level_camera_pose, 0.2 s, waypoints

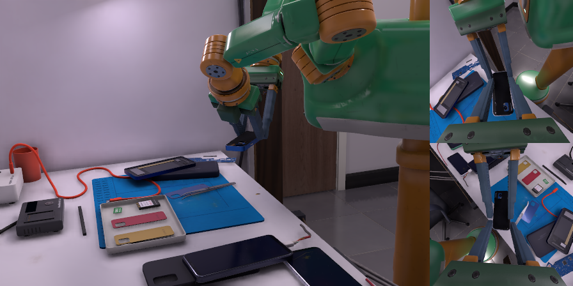R 65 228 921, -22 85 -48, -89 3 46, 39. L 56 219 893, 23 69 69, 88 15 -45, 34. Camera 1106, -1 26 97, 100 5 0
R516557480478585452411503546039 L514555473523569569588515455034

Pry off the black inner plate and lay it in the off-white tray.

R516557480478585452411503546029 L514554473524569569588515455030
